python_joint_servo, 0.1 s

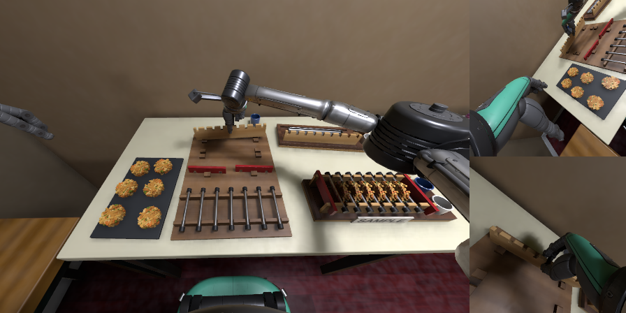R joints 90 21 -85 84 -131 75 -112, 610 -1 64, 0 0 -100, 100 0 0, 4, tips 15 36 124, 24 55 126, 6 55 125, -10 41 58, -21 40 52. L joints 70 124 -48 126 125 -60 -20, 347 394 220, 0 -1 -100, -90 43 0, 96, tips 15 12 123, 21 -106 124, 4 -106 125, -13 -107 122, -28 -104 102. Torso joints 233. Base. Camera 144 -3 423, 67 -2 -74, -3 -100 0
right.servo_j([1.573, 0.360, -1.486, 1.472, -2.295, 1.315, -1.962])
right.gripper.move(0.004)
right.move_thumb(0.015, 0.036, 0.124)
right.move_index(0.024, 0.055, 0.126)
right.move_middle(0.006, 0.055, 0.125)
right.move_ring(-0.010, 0.041, 0.058)
right.move_little(-0.021, 0.040, 0.052)
left.servo_j([1.220, 2.156, -0.844, 2.194, 2.174, -1.043, -0.342])
left.gripper.move(0.096)
left.move_thumb(0.015, 0.012, 0.123)
left.move_index(0.021, -0.106, 0.124)
left.move_middle(0.004, -0.106, 0.125)
left.move_ring(-0.013, -0.107, 0.122)
left.move_little(-0.028, -0.104, 0.102)
torso.move(0.233)
base.move(0.000, 0.000, 0.000)

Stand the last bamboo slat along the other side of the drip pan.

right.servo_j([1.622, 0.396, -1.452, 1.497, -2.239, 1.355, -2.004])
right.gripper.move(0.000)
right.move_thumb(0.016, 0.045, 0.122)
right.move_index(0.023, 0.048, 0.124)
right.move_middle(0.006, 0.051, 0.123)
left.servo_j([1.220, 2.156, -0.843, 2.195, 2.174, -1.042, -0.341])
